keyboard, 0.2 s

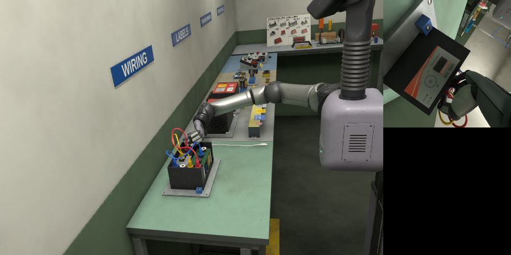R -92 566 1126, -83 34 -45, 47 -3 -88, 1, tips 14 28 91, 16 46 92, 6 38 52, -9 36 47. Base. Camera 1523, -5 40 91, 99 12 0

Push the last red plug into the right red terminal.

> f1 i2 l4 x1 thumb 0 1 -1 index 1 -1 -1
